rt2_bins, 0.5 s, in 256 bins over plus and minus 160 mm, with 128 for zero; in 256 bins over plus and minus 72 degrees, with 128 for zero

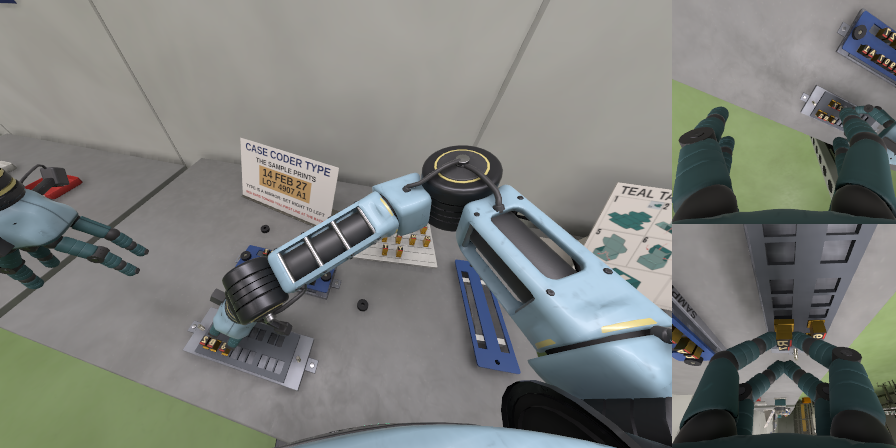R 325 169 69, 19 45 -87, -90 43 2, 10, tips 19 -13 130, 19 14 130, -19 5 130, -19 -5 130. L 382 341 235, 0 0 -100, 0 -100 0, 112, tips 19 66 131, 19 -66 131, -19 -66 131, -19 66 131. Base. Camera 131 -11 540, 66 -11 -74, -17 -99 0

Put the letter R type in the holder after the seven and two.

0 129 128 116 128 128 128 255 128 128 128 128 128 128 128 128 128 128 128 128 128 128 128 128 128 128 0 128 128 128 128 128 128 128 128 128 128 128 128 128 128 128
